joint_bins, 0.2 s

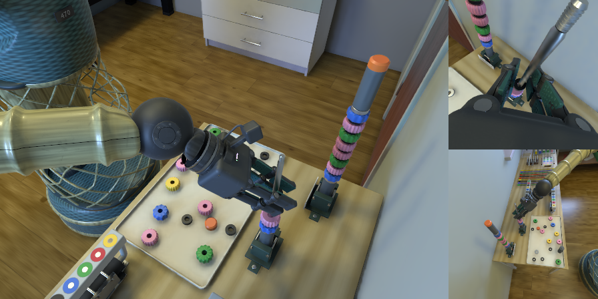R joints 100 52 72 100 64 35 41, 929 -222 214, 70 31 -64, 40 -92 0, 23. Torso joints 570. Camera 995 -513 663, -33 57 -75, 87 49 -2

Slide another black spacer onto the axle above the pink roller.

122 127 126 127 119 123 134 32 128
